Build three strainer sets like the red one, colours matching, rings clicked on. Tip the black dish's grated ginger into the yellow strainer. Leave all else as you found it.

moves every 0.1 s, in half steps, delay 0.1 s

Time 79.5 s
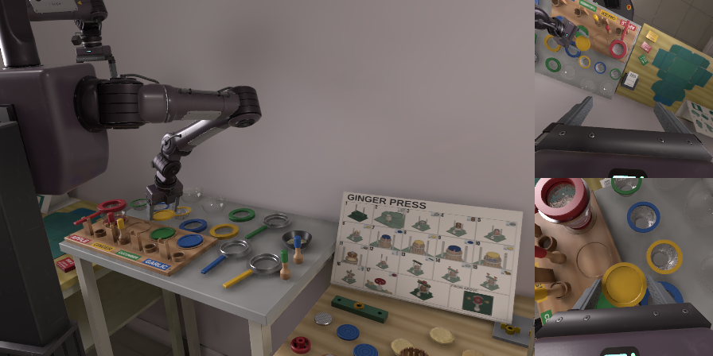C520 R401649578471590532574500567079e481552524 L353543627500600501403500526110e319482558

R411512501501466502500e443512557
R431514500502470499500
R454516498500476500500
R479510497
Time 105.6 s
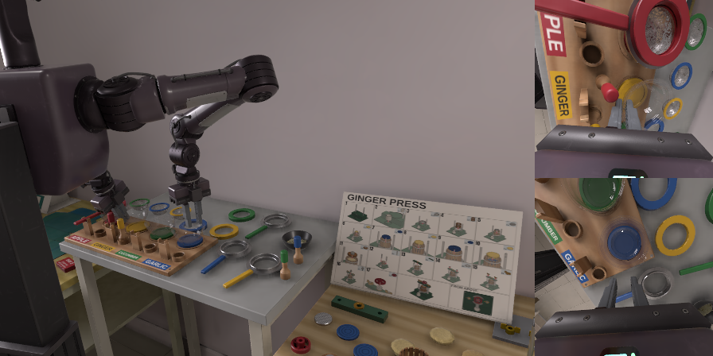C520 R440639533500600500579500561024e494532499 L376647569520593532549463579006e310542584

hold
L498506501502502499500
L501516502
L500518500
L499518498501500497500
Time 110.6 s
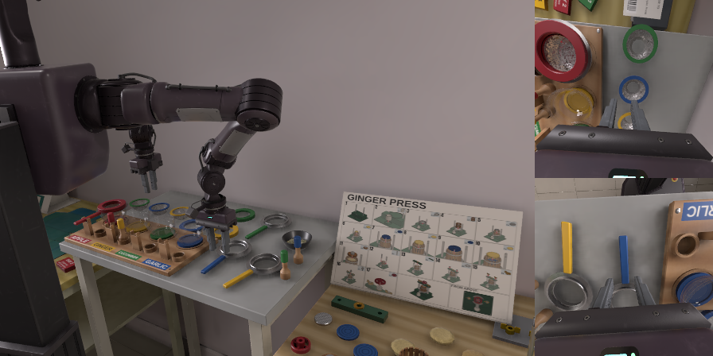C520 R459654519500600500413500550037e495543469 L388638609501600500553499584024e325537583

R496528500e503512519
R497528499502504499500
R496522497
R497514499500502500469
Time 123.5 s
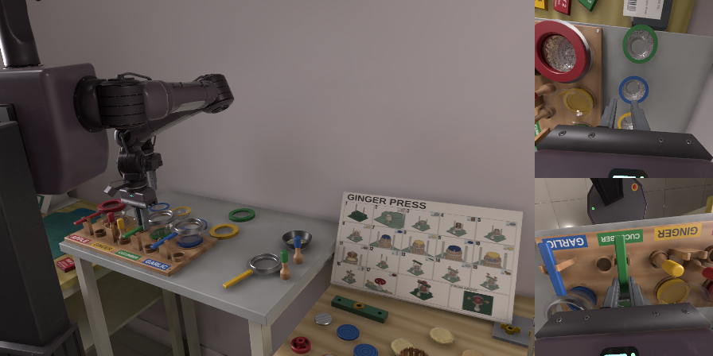C520 R397646547500600500416500554015e463545543 L388639610501600500553499585024e326536583

R499502498
hold
hold
hold
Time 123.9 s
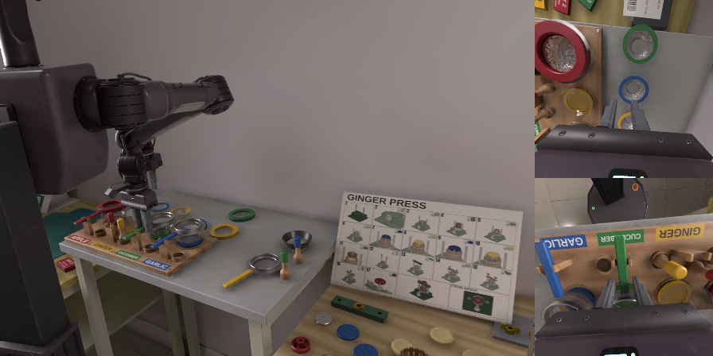C520 R397648547500600500415500553031e462546543 L388638610501600500553499585024e326536583

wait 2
R499482498
R505464496502502499506
R531456491502504499500
R559458484500504500500
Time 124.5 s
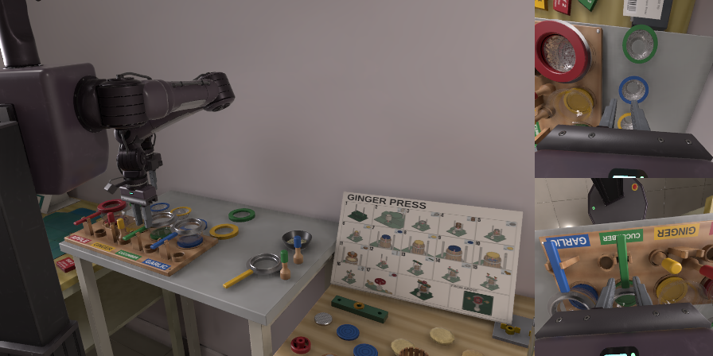C520 R398643547500600501416500554031e463544542 L388639610501600500553499585024e326536583

R582470476500506500500e575468434
R592482466500506500500e579476417
R593490459500506500500e579488401
R590496456500506500500e569492395
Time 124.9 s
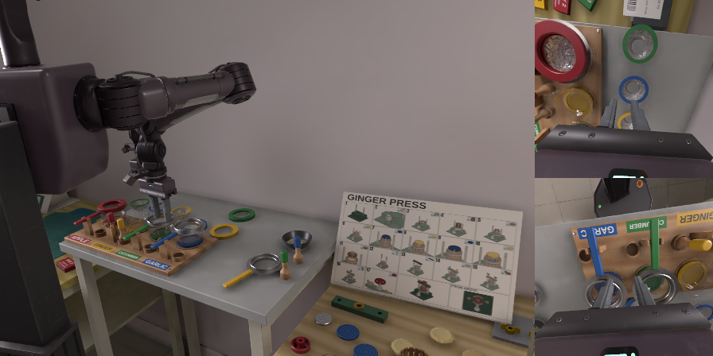C520 R417637542500600501418500557037e479537528 L388639610501600500553499584024e326536583

R585500452499506498500
R583504446499506498500
R580508441500506500500
R575510434500506500500
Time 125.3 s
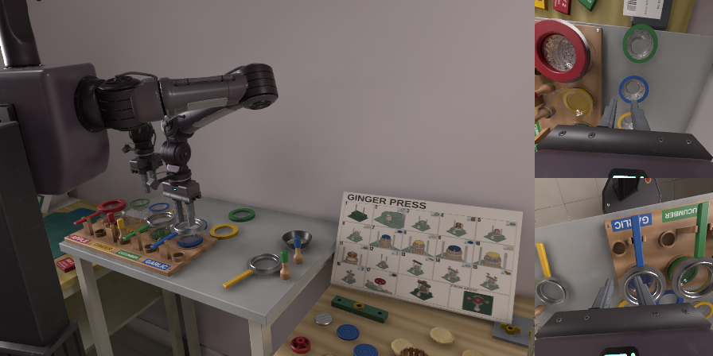C520 R436637531500600501421500561037e493537501 L388639610501600500553499585024e326536583

R570512430500506500500
R567514427499506498500
R563518425499506498500e468512357
R560520422499506498500e456498365
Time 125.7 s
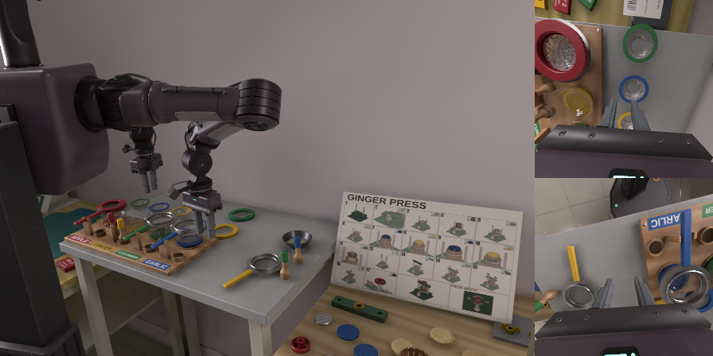C520 R452641515500600501424499565037e494542465 L388638609501600500554499584024e325536583

R555524417499506498500
R547528419500506500500
R539534421500504500500
R531538427502504499500e456484441
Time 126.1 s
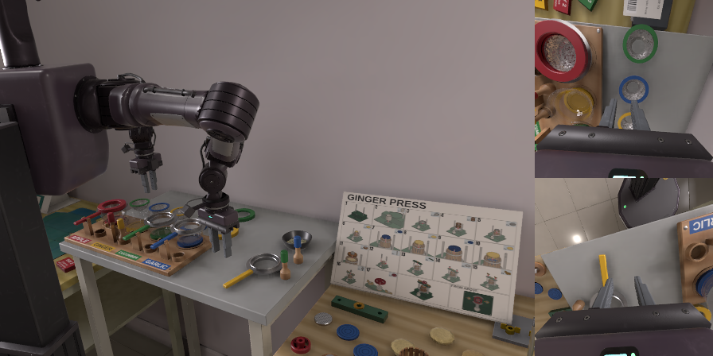C520 R464647498500600500427500568037e482540437 L388638609501600500553499585024e325536583

R519536448502504499500e476492469
R508530471500504500500e499496498
R501518488e511494513
Re506498508
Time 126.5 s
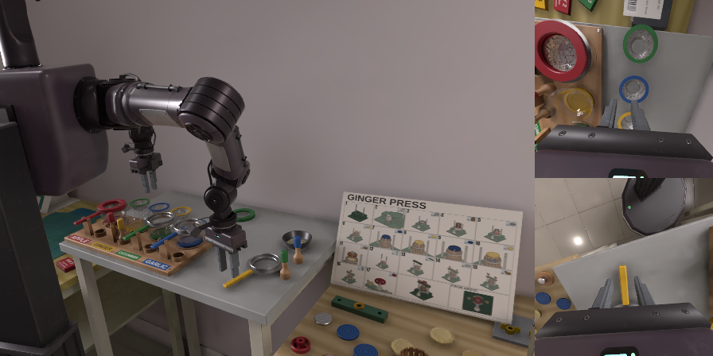C520 R468654488500600500429500570037e476537429 L388638609501600500553499585024e326536583

hold
hold
R498498496
hold
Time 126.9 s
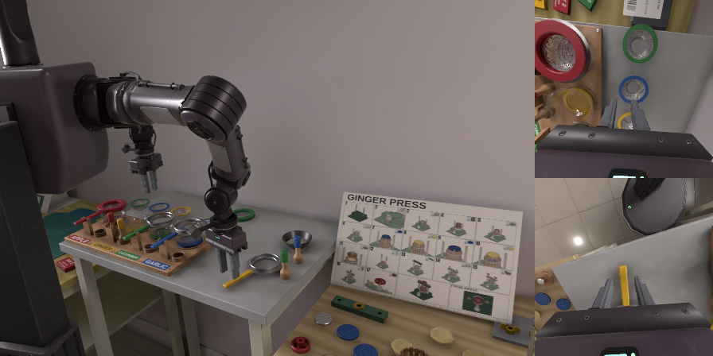C520 R468655488500600500429500570037e476536430 L388639609501600500553500584024e326536583

R497504499
R496516497e517498521
R496524497499500498500e527498533
R496526497e530498539
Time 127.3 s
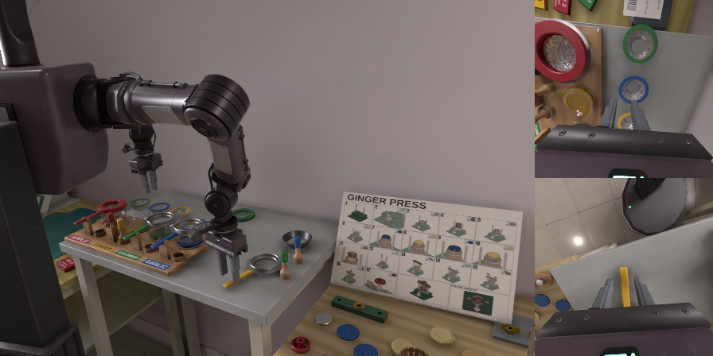C520 R468657487500600500429500570037e478536432 L388639609501600500553499584024e326536583

R496524497e527496538
R496518497500498500500e523498533
R497510499500498500469e517500525
R499504498e511498517
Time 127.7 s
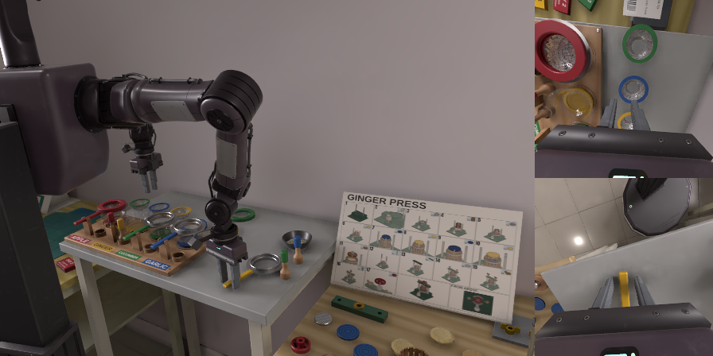C520 R468662487500600500428500570037e483535439 L388638610501600500553499585024e326536583

Re508500512
hold
hold
hold
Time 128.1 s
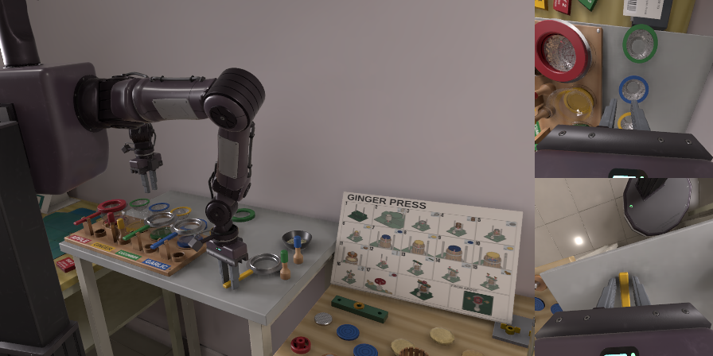C520 R468663487500600500428501570021e485535441 L388638610501600500553499585024e326536583

hold
hold
hold
R497488499
R497476499e494488492
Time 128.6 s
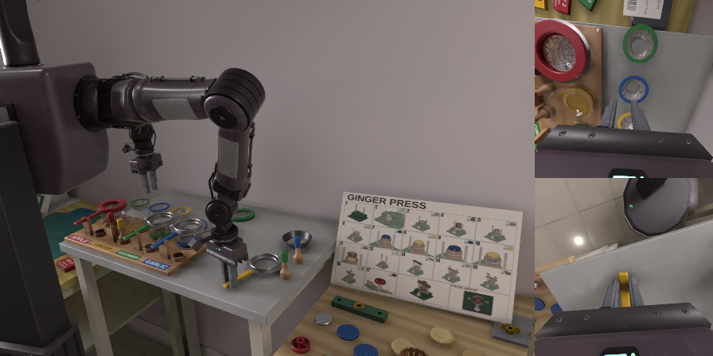C520 R468662487500600500428501570015e485535441 L388639610500600500553499585024e326536583

R496462497e489476486
R496454497
R498458496
R499470498
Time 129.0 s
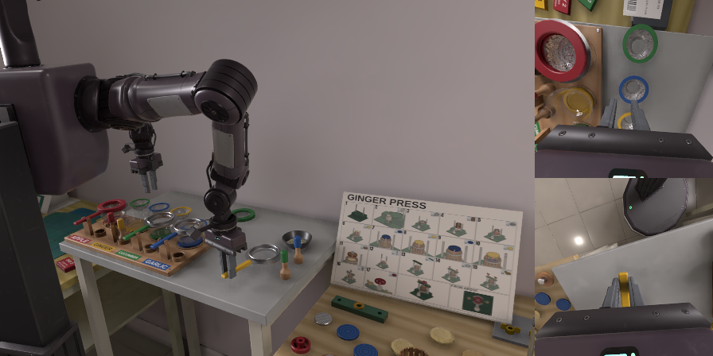C520 R468654487500600500428500570015e482530437 L388638610500600500553499585024e326536583

R499484498
hold
hold
hold
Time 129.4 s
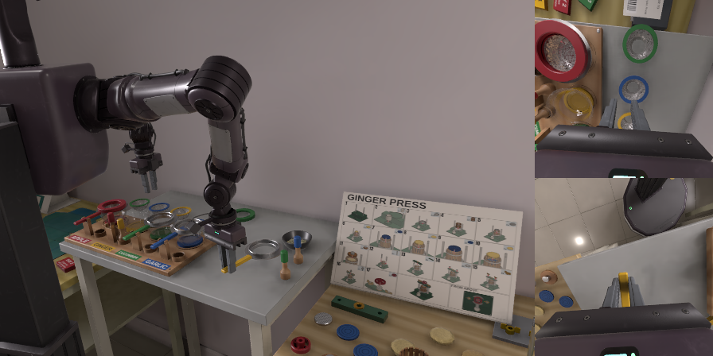C520 R468651487500600500428500570015e480529435 L388638610500600500553499585024e326536583

hold
hold
R495498498
hold
R496500500502500499500
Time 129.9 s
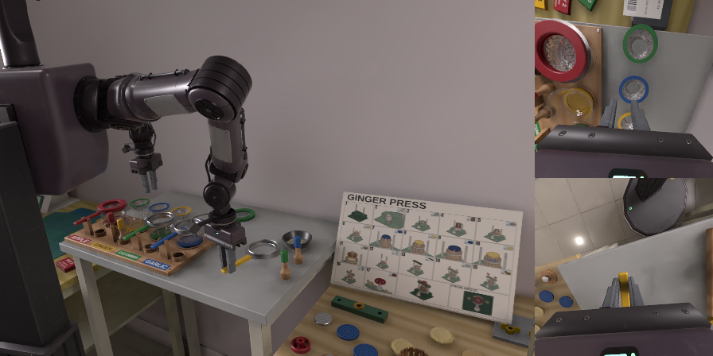C520 R468651487500600500428500570015e480529435 L388638609501600500553499585024e326536583

hold
R497498499
hold
R494492505
R489484519
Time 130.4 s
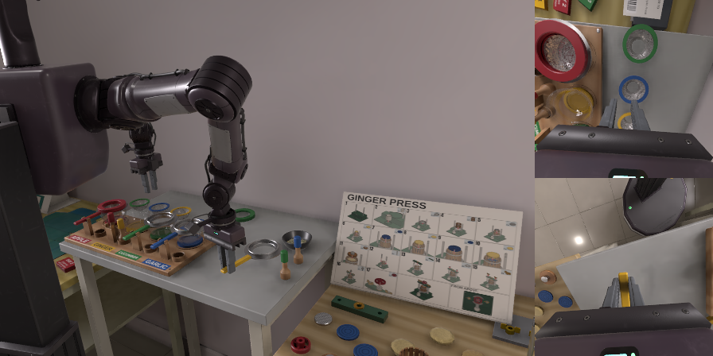C520 R468652488500600500428500570015e480529435 L388638610501600500553499585024e326536583

R480478541500498500500
R468472562500496500500
R458466574499494498500
R451464577
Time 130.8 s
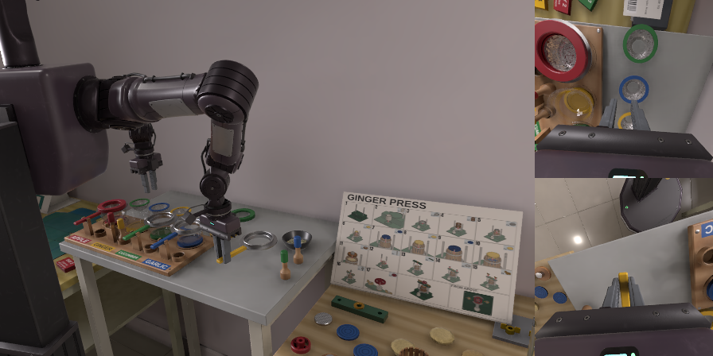C520 R464647496500600500427500569015e484532440 L388638609501600500553499585024e326536583

R444466576500496500500
R439466575500496500500
R435466572502496499500
R431468567500496500500
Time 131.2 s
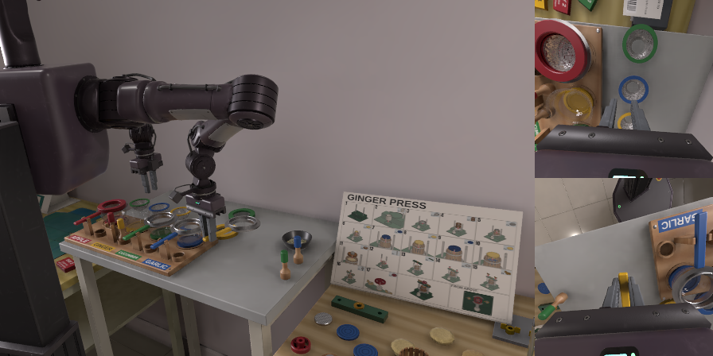C520 R452640514501600500425501566015e493540461 L388639610500600500553500585024e326536583

R427470565500496500500e505522642
R424470564e494508643
R420472559500496500500e479494644
R415474553500496500500e462474645
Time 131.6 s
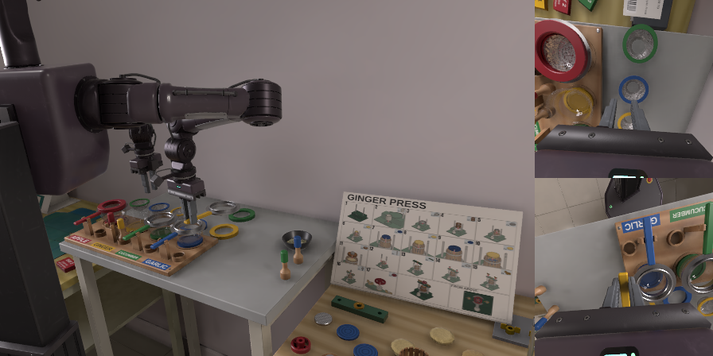C520 R437633529501600500423501564015e495545491 L388638610500600500553499585024e326536583

R413474549502496499500e446454640
R409476547503496501500e431438627
R407480541501496502500e419438613
R404482536500494500500e409448600
